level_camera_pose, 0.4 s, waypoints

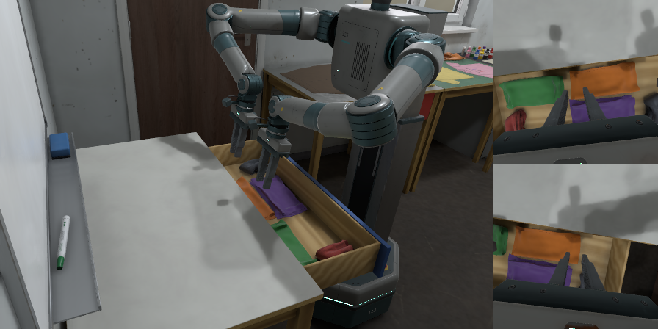R -9 666 1269, -16 98 -8, -44 0 90, 30. L 88 666 1067, -16 98 -8, -44 0 90, 37. Base. Camera 1469, 2 49 87, 100 -5 0
R498666567484598492456500590030 L522667517484598492456500590037 B500500500

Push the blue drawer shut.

R516664568488599494456500590020 L528661511484598492456500590040
